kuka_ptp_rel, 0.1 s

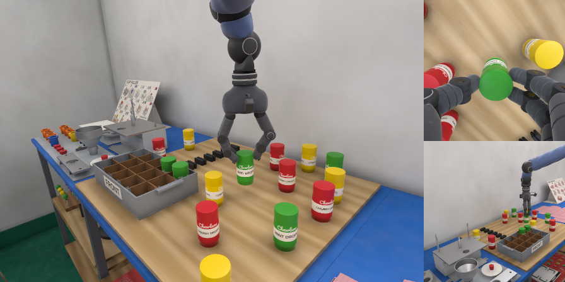R joints 117 29 -121 104 -67 18 17, 769 -142 139, 0 0 -100, -82 57 0, 36, tips 0 -30 176, 15 29 178, -15 29 178. Torso joints 622. Base. Camera 373 -635 388, 49 81 -32, 85 -53 -5

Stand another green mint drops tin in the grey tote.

PTP_REL {A1 0.39, A2 -0.91, A3 1.43, A4 1.11, A5 -0.62, A6 0.45, A7 2.17}
GRIP(21.5)
